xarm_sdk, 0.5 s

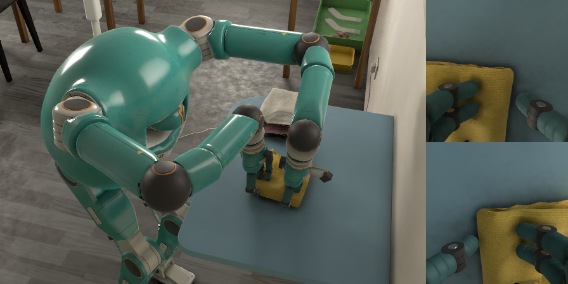R 421 36 32, 10 18 -98, -19 97 15, 36, tips 0 -27 145, 12 26 146, -12 26 146. L 504 46 34, -11 13 -99, 19 -97 -15, 36, tips 0 27 145, 12 -26 147, -12 -26 147. Base. Camera 840 -774 976, -43 61 -66, 82 57 0
right.set_servo_cartesian([420.9, 36.1, 32.1, 171.1, 7.7, -169.8])
right.set_gripper_position(244)
right.move_thumb(0.0, -27.1, 145.0)
right.move_index(11.5, 26.2, 146.3)
right.move_middle(-11.5, 26.2, 146.4)
left.set_servo_cartesian([504.3, 45.6, 33.7, -171.2, 4.6, 11.6])
left.set_gripper_position(244)
left.move_thumb(0.0, 27.5, 145.5)
left.move_index(11.5, -26.0, 146.7)
left.move_middle(-11.5, -25.6, 147.0)
base.move(0.0, 0.0, 0.0)

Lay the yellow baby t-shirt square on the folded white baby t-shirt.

right.set_servo_cartesian([420.8, 36.2, 18.9, 171.0, 7.7, -169.9])
right.set_gripper_position(243)
right.move_index(11.5, 26.4, 146.2)
right.move_middle(-11.5, 26.4, 146.3)
left.set_servo_cartesian([504.0, 45.5, 19.0, -171.3, 4.6, 11.7])
left.set_gripper_position(243)
left.move_thumb(0.0, 27.6, 145.5)
left.move_index(11.5, -26.1, 146.7)
left.move_middle(-11.5, -25.7, 147.0)
base.move(0.0, -0.1, 0.0)
